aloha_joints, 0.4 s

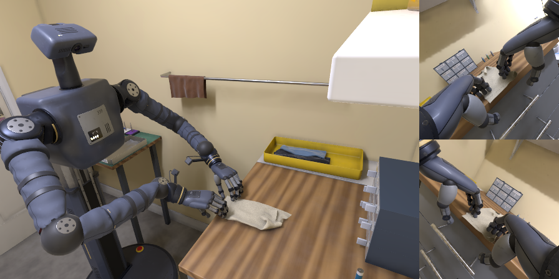R joints 56 25 -93 102 -7 -59 91, 552 32 136, 38 22 -90, 87 24 43, 53, tips 15 13 124, 22 81 125, 4 81 125, -12 82 121, -27 84 109. L joints 24 42 -45 104 32 -31 23, 565 126 137, 32 -29 -90, -81 42 -42, 54, tips 15 -13 124, 21 -81 125, 4 -82 125, -13 -82 122, -27 -84 110. Torso joints 757. Base. Camera 860 -591 768, -40 81 -44, 91 40 -8
[0.424, 0.738, -0.779, 1.817, 0.557, -0.537, 0.407, 0.56, 0.015, -0.013, 0.124, 0.021, -0.081, 0.125, 0.004, -0.082, 0.125, -0.013, -0.082, 0.122, -0.027, -0.084, 0.110, 0.984, 0.437, -1.618, 1.780, -0.126, -1.026, 1.586, 0.56, 0.015, 0.013, 0.124, 0.022, 0.081, 0.125, 0.004, 0.081, 0.125, -0.012, 0.082, 0.121, -0.027, 0.084, 0.109, 0.757, 0.000, 0.000, 0.000]

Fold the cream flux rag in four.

[0.392, 0.749, -0.764, 1.849, 0.535, -0.543, 0.423, 0.56, 0.015, -0.013, 0.124, 0.021, -0.081, 0.125, 0.004, -0.081, 0.125, -0.013, -0.081, 0.122, -0.027, -0.083, 0.110, 0.984, 0.436, -1.618, 1.775, -0.120, -1.024, 1.585, 0.56, 0.015, 0.012, 0.124, 0.021, 0.081, 0.125, 0.005, 0.082, 0.125, -0.012, 0.082, 0.121, -0.027, 0.083, 0.109, 0.757, 0.000, 0.000, 0.000]
